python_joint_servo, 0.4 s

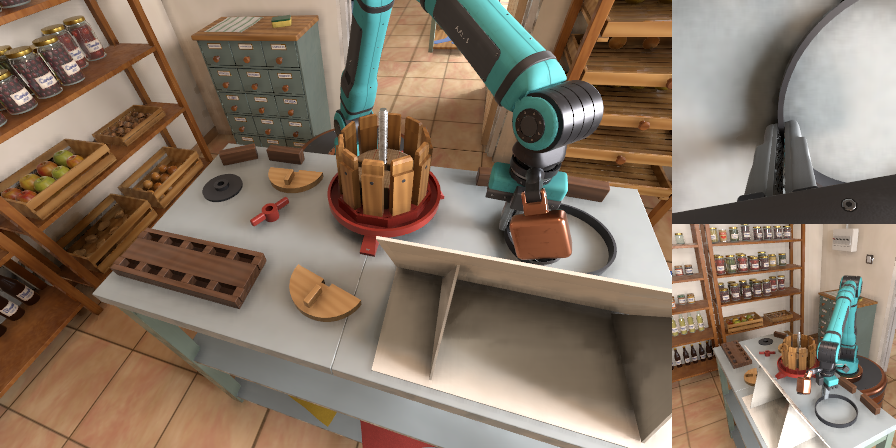R joints -15 18 92 0 70 45, 795 201 19, 0 0 -100, 49 87 0, 4. Camera 1179 -123 508, -68 0 -74, 11 99 -10
arm.servo_j([-0.269, 0.314, 1.604, -0.005, 1.218, 0.786])
arm.gripper.move(0.004)

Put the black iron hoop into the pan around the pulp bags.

arm.servo_j([-0.268, 0.304, 1.580, -0.005, 1.253, 0.787])
arm.gripper.move(0.000)
